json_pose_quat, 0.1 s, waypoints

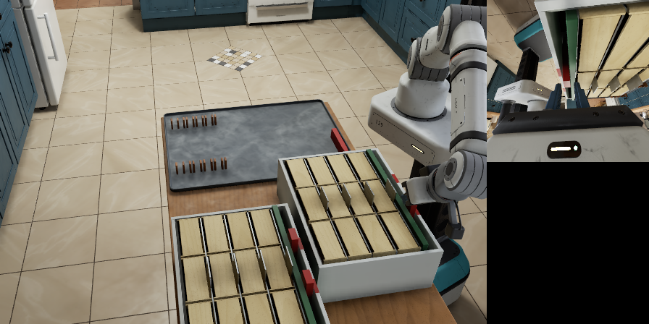R 491 361 161, -23 -58 -78, 93 -37 0, 24. Base. Camera 1212 848 876, -41 -67 -62, -85 53 0
{"arm": {"position": [0.491, 0.361, 0.161], "rotation": [0.183, 0.782, 0.530, -0.274], "gripper": 0.024}, "base": [0.000, 0.000, 0.000]}

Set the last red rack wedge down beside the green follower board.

{"arm": {"position": [0.483, 0.335, 0.215], "rotation": [0.160, 0.793, 0.537, -0.239], "gripper": 0.021}, "base": [-0.001, 0.000, 0.000]}
